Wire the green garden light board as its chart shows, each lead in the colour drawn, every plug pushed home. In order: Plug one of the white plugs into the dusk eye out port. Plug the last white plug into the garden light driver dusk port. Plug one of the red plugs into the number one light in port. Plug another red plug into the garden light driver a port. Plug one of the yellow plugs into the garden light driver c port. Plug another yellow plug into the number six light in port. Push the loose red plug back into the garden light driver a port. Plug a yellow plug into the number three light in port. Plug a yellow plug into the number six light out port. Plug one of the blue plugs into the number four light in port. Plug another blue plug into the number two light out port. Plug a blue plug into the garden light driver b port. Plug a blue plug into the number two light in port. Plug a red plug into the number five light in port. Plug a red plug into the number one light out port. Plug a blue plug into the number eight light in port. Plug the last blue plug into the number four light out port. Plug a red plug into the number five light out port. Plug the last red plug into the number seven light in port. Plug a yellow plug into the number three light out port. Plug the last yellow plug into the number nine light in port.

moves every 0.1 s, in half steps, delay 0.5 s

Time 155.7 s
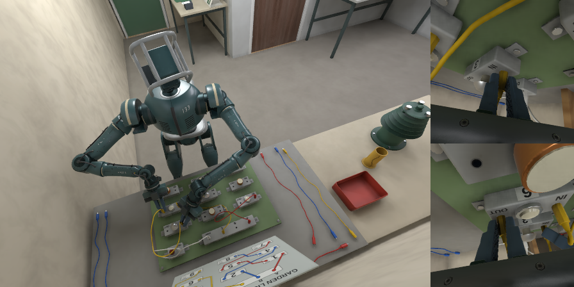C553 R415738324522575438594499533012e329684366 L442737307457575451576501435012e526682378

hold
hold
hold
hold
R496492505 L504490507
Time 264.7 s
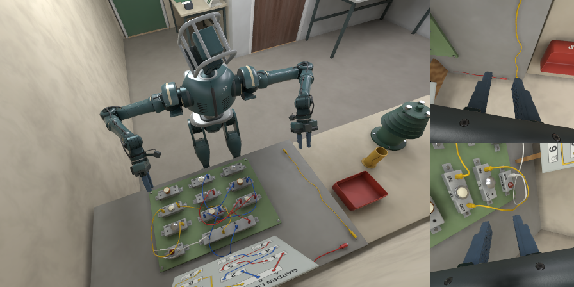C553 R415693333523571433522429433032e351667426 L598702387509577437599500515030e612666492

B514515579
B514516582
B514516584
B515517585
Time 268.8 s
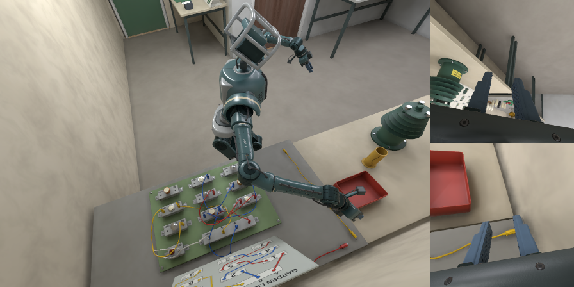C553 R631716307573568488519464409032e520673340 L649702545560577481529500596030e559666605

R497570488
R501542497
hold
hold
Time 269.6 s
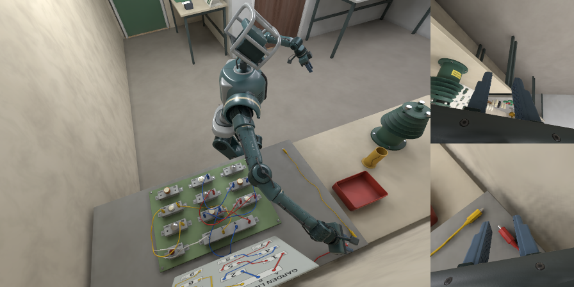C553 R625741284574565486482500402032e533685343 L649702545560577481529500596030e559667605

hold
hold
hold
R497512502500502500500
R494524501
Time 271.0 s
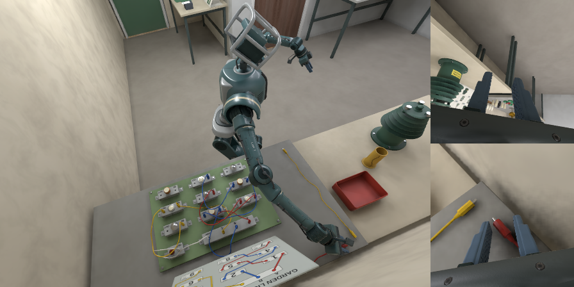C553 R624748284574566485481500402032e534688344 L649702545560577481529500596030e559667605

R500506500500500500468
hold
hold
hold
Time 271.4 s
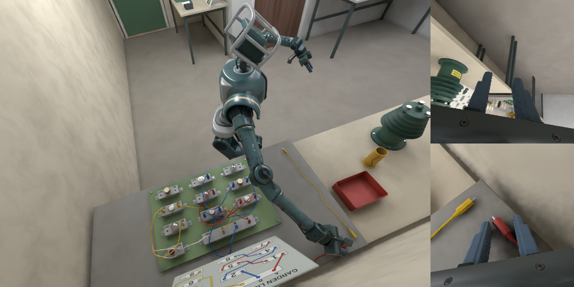C553 R624748284574565485481500402032e534689344 L649702545560577481529500596030e559666605

hold
hold
R501498502
R502464508
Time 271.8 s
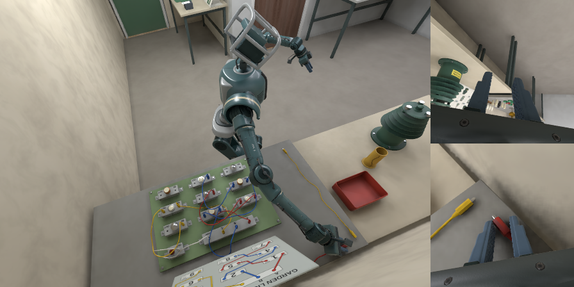C553 R624748284575565485480500402018e534689344 L649702545560577481529500596030e559667605

R503420517497500502500
R506390522485496507500
R513384525471488511500
R521394522455480518500
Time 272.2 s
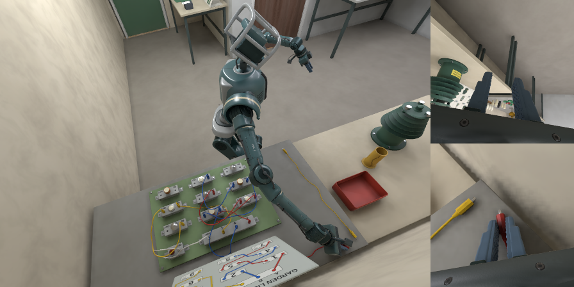C553 R624748284575565485480500402012e534689344 L649702545560577481529500596030e559667605

R527404516442476524500
R532414513436474530500
R536418513434474534500
R538420512436474537500e544476503
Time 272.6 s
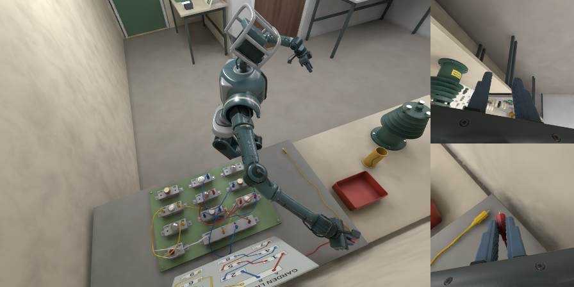C553 R625735286573566483482495402012e527680341 L649702545560577481529500596030e559667605

R539416509440474539500
R535406507445474541500
R529398505450478540500
R518382498452490529500
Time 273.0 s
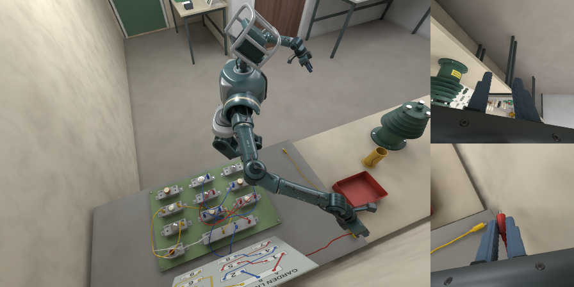C553 R631712291564569467505453412012e526673340 L649702545560577481529500596030e559667605

R504370488451502516500
R488368477446508512500e511464507
R479372473442510512500
R468372475443512514500
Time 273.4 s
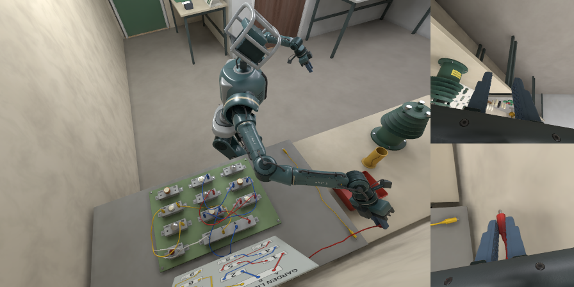C553 R638694293553568449537427442012e536668341 L649702545560577481529500596030e559666605

R466374486447514514500
R460380515461512510500
R460396550476508507500e487474501
R462430587e486476499
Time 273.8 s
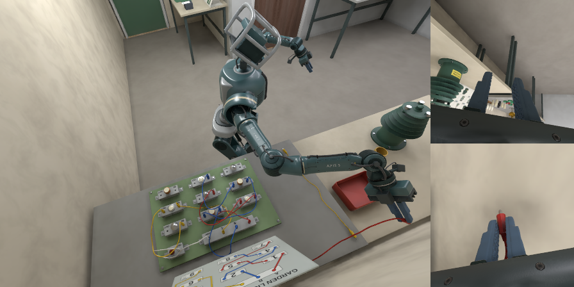C553 R638667290543552426548417471012e543661344 L649702545560577481529500596030e559666605

R472468614499500503500e486484499
R483506628512490509500
R494530631526480515500
R503546630534472521500
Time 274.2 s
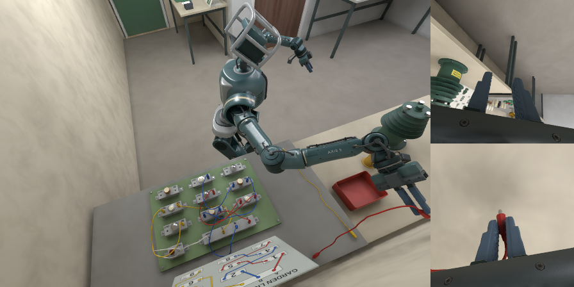C553 R631641290533528410554416494012e544656344 L650702545560577481529500596030e559666605

R509556629538468524500
R510562630538464524500e513492506
R505562631537466522500
R495562630533470519500
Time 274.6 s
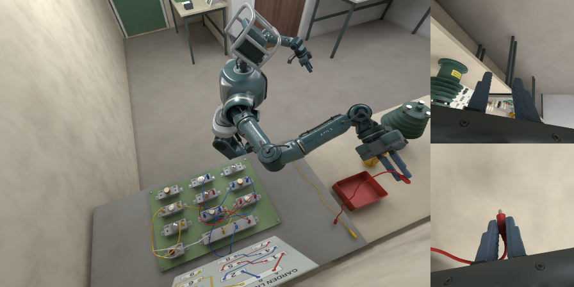C553 R625636314536531412558418494012e541653344 L649702545560577481529500596030e559666605

R488566632531474516500
R478570629533476519500
R472570626538476524500e518508506
R468570623542472526500e515508505
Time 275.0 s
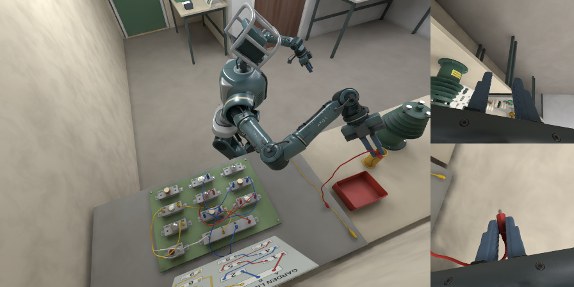C553 R627646340547557432571430491012e543652345 L650702545560577481529500596030e559666605

R461570623544470525500e507516500
R451572619542472523500e500522496
R442572611535472523500
R433570593516468530500
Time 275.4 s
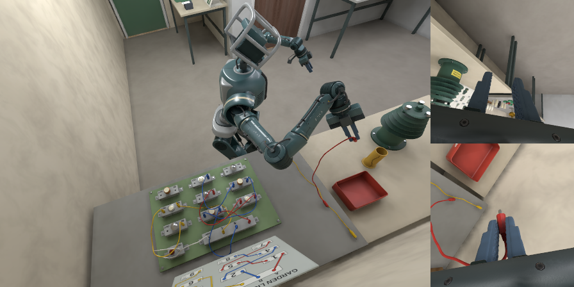C553 R624659367549575456581442490012e547653346 L649702545560577481529500596030e559666605

R423568573498460539500
R420564554489452547500e525492513
R423556538486446553500e520470513
R422548527488442557500e517460516
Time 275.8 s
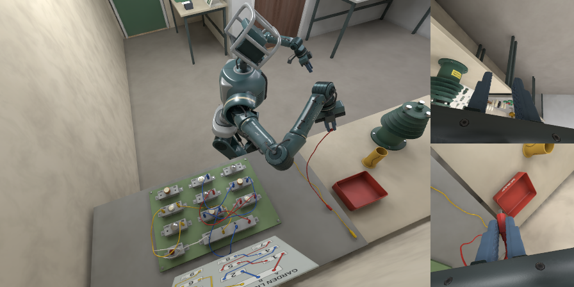C553 R615673391541590488590458494011e549656346 L649702545560577481529500596030e559666605

R424546521492442556500e517466516
R424550518500442557500e521486515
R427556519505446553500e522496512
R433572518514466538500e503520498
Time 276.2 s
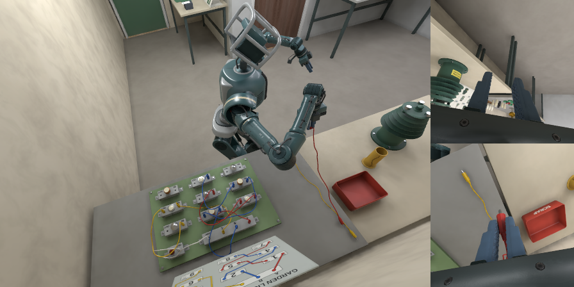C553 R600686405517598494596484522012e552658347 L650702545560577481529500596030e559666605

R445584517524494520500
R463584516535526504500
R482576516544550492500
R495566515549562491500
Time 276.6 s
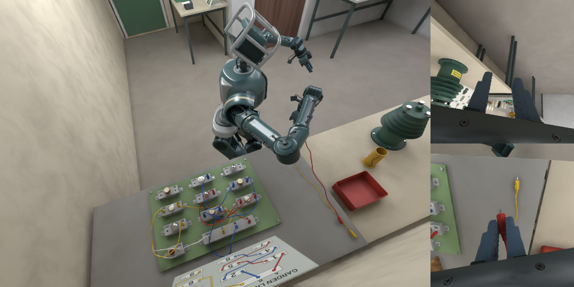C553 R584697409481598490577522560012e555651350 L649702545560577481529500596030e559666605

R503558512551564495500
R509556511553564498500
R509556511553562502500
R508562509552554508500
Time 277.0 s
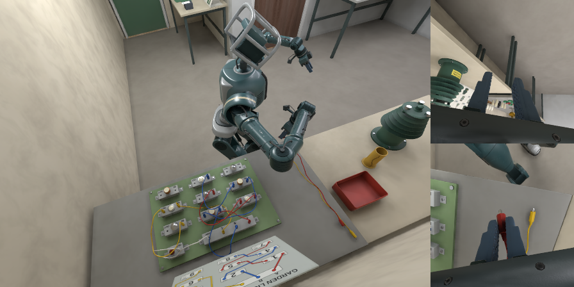C553 R574714413470595509575518563012e551659347 L649702545560577481529500596030e559666605

R508568505547544508500
R507572500529528505500
R503568498
R502554499
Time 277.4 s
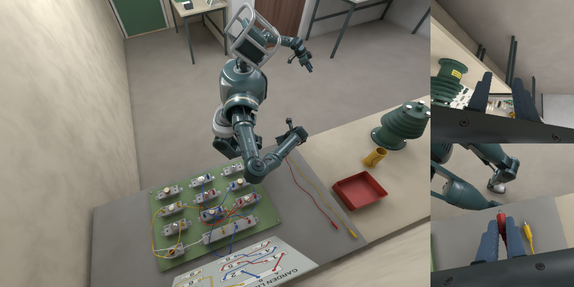C553 R575725415485586548595500531012e526669340 L649702545560577481529501596030e559666605

R500540500500500500500
R500522500
hold
hold
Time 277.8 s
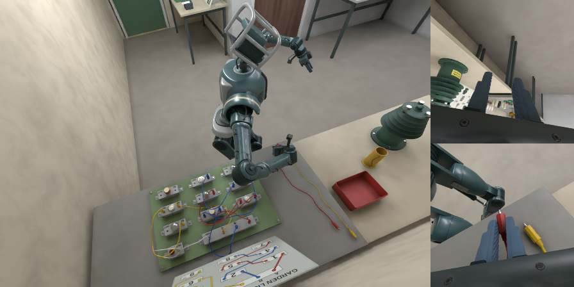C553 R576741416501566575600500499012e516672340 L649702545560577481529500596030e559666605

hold
R500500500500500500515
hold
hold
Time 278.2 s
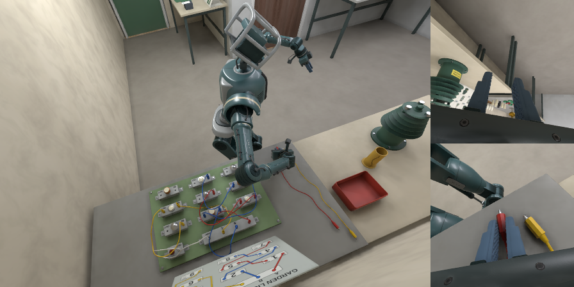C553 R576748416501565576600500498012e520675340 L649702545560577481529500596030e559666605

hold
R500490500
R500470500
R500454500
R500446500
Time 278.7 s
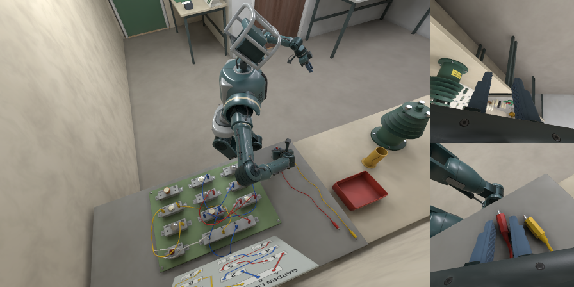C553 R576748416501566576600500498026e520675340 L649702545560577481529500596030e559666605

R500454500
hold
R500494500
R500500500
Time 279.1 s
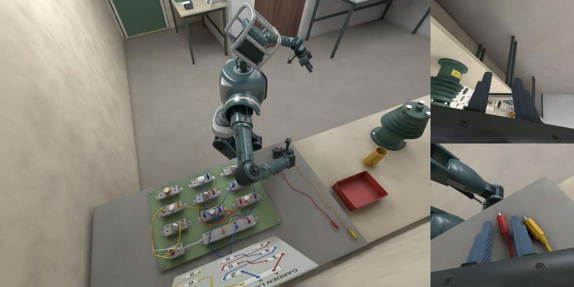C553 R576747416501566576600500498027e518674340 L649702545560577481529500596030e559666605

hold
R499494503500494500500 L500500500511512495500
R499480503500482500500 L501498502532534487500
R501492502500478500500 L501498502548552482500
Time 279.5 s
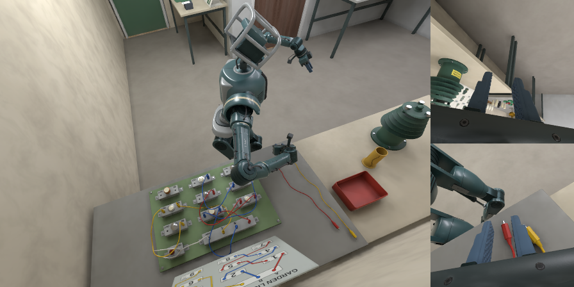C553 R576737416501566575600500498027e515672340 L649702545560577481529500596030e559666605

R501530502500486500500 L501498502554558481500
R498546501500494500500 L500498500555558483500
R498528501 L501498502555556483500
R500508500 L501498502556556484500
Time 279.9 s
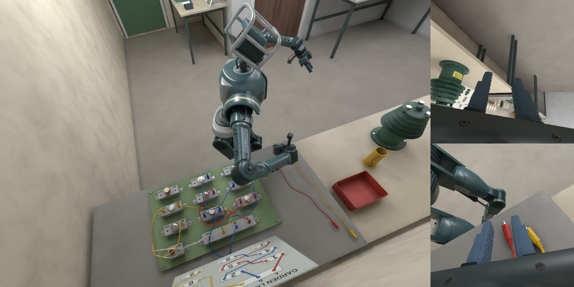C553 R576736416500565576600500500027e515672340 L649702545561577482532498595030e559666605

L501500502556556484500
L502500499557556486500
L501498502559556485500
L501498502559556485500
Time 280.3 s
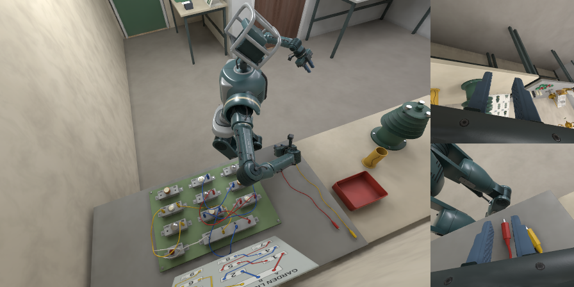C553 R576740416492565575599500511027e521674340 L650701546564575486565457563030e559666605

L501498502560554487500
L501498502559554489500
L501498502559554489500
L501498502561552488500
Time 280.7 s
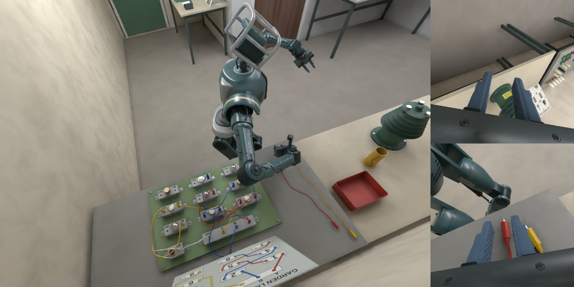C553 R576741416492566575599500511027e521674340 L650701546567573489574434511030e559666605

L501498502562552490500
L500500500563552492500
L500498500563552492500
L501498502563550492500
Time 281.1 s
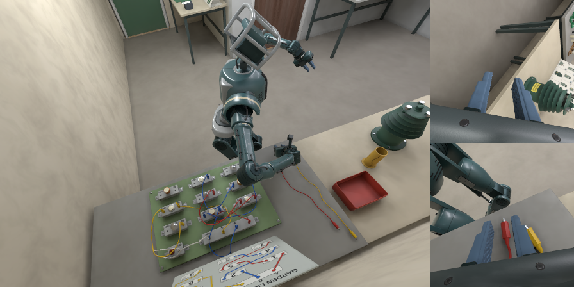C553 R576741416492566575599500510027e521674340 L650701546570571493561435454030e559666605

L501498502561550493500
L500498500549540496500
L500498500527520498500
hold
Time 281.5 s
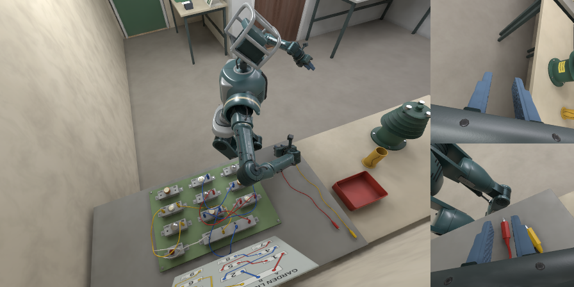C553 R576741416492566575599500510027e521674340 L650701546573568497531463413030e560666605

hold
hold
R500512500500502500500
R499526503500504500500
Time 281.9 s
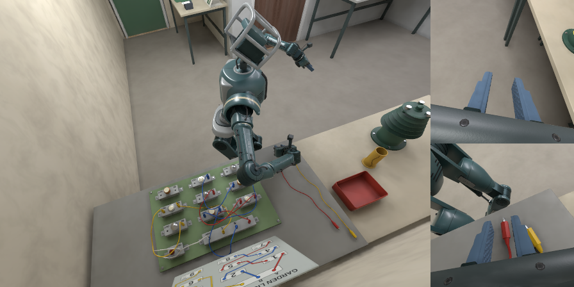C553 R576741416492566575599500510027e521674340 L650700547575566499502497400030e560667605

R499532503500504500500
R501530502
R502524499
R500518500
hold
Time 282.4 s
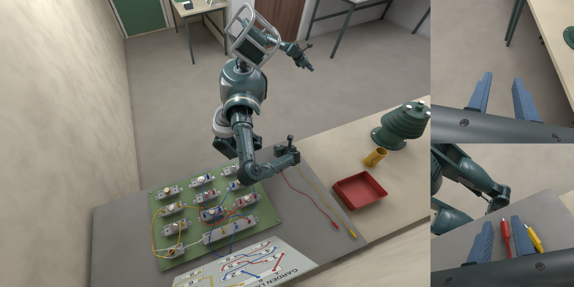C553 R576742416493566575600500510027e521675340 L650700547575566500500500400030e561667605

R500504500
hold
hold
R500504500500500500473
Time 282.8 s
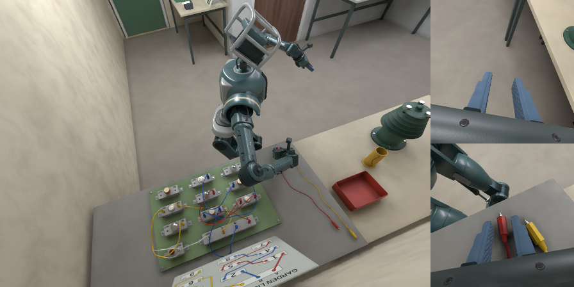C553 R576748417494566575600500508027e523676340 L650700547575566500500500400030e561667605

hold
R500504500
hold
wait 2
R501484502499500498500
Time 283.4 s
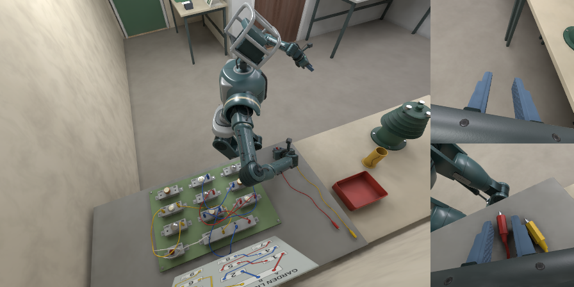C553 R576748417494565576600500508024e523677340 L650700547575566500500500400030e561667605

R501448502498498497500
R503414505497492483500
R506400510495482465500
R511400514493474450500
R518404517490468442500
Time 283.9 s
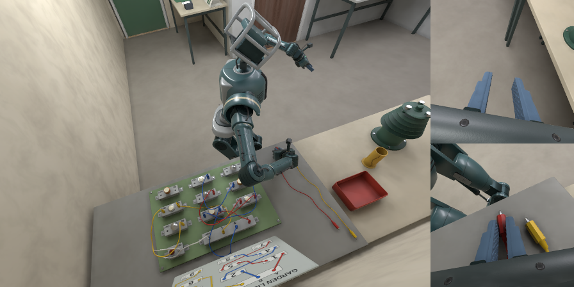C553 R576748417494565576600500508012e523677340 L650700547575566500500500400030e561667605

R522412517487466440500
R526418515484464439500
R531422512482464441500
R539424509481462439500e521482499 Le501500502
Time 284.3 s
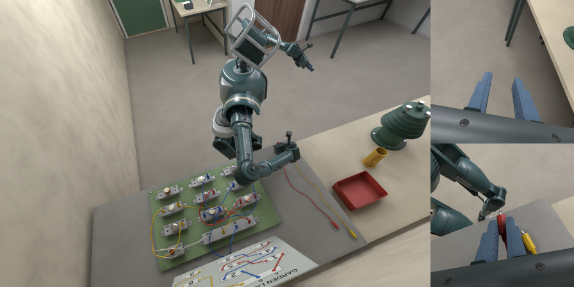C553 R577734418498568574598488514012e517672340 L650700547575566500500500400030e561667605

R540426508478462441500
R541426510473460441500
R537430515471460445500
R539432521468460444500
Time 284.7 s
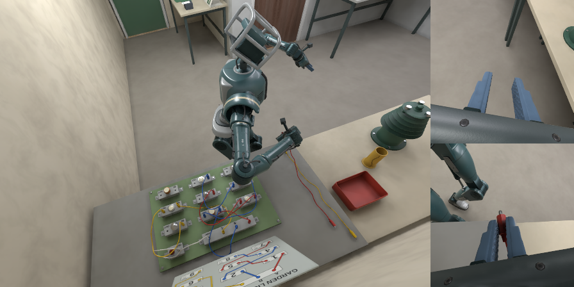C553 R581715421511573568579452539012e515669340 L650700547575566500500500400030e561667605

R538444528467460447500
R542464533464460449500
R549490531463462452500
R556518522462462453500
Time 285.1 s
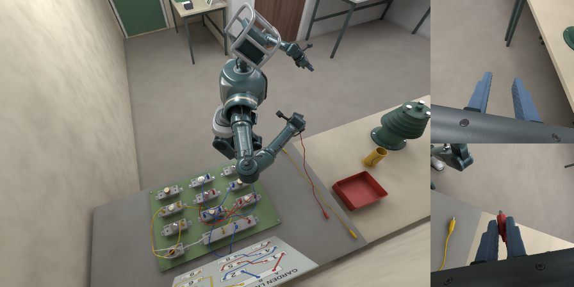C553 R589699423525576560539435566012e520665339 L650700547575566500500500400030e561667605

R561538514461462456500
R565548510461464460500e551502518
R565548507467472469500
R561544504473478475500
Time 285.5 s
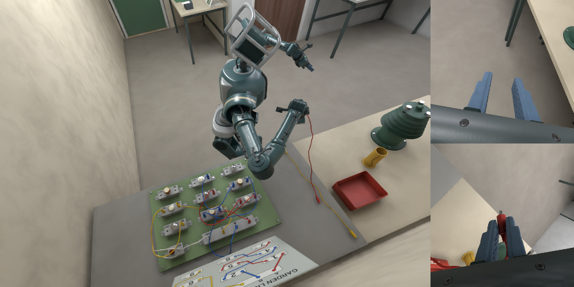C553 R597687428538577550493448585012e533661341 L650700547575566500500500400030e561667605

R547534504481486484500
R523518500
hold
R499500498500500500500 L500500500
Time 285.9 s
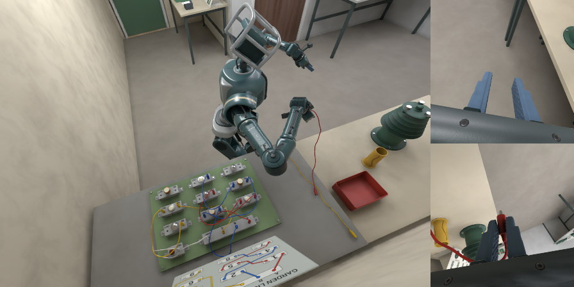C553 R610693432550576541457481588012e546661345 L650700547575566500500500400030e561667605

hold
hold
hold
hold
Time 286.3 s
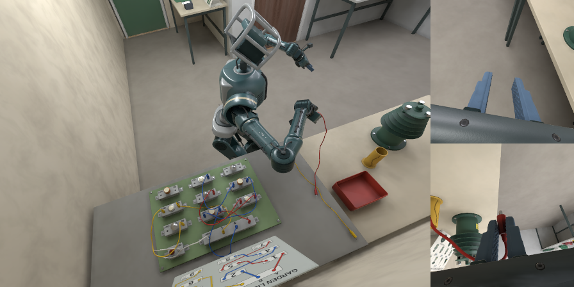C553 R619700433555576536446500584012e553662348 L650700547575566500500500400030e561667605

B499500498
B498499492
B497498484
B495497475
B492497466
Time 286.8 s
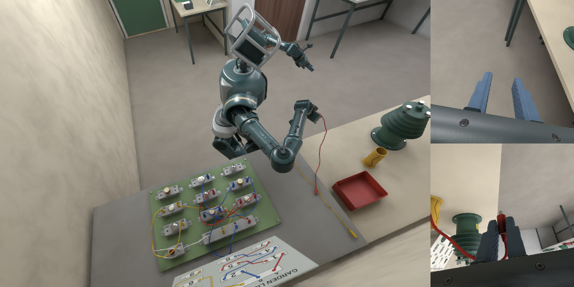C553 R619700433555575536446500584012e553662347 L650700547575566500500500400030e561667605

B490496458
B489495450
B488494443
B486494436
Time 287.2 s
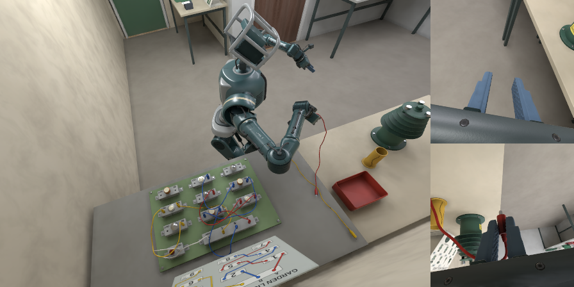C553 R617700430556576534448500586012e549662346 L652700542575566498497500400030e563667603

B484493430
B483493425
B482493422
B482493419
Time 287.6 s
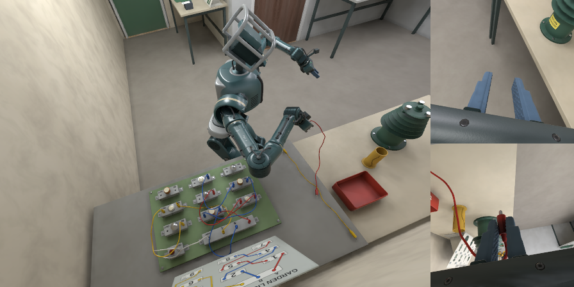C553 R606700417560576526460500592012e530662343 L655700524574566488484500401030e573667597

B481492416
B481492415
B481492414
B481492414
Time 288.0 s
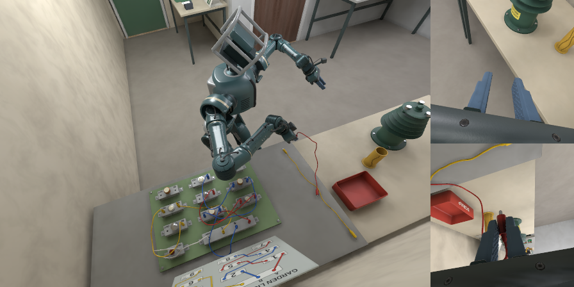C553 R585700398564575514479500598012e497662342 L654700493570566473464500407030e589667582

B481492416
B481493419
B482493421
B483493425
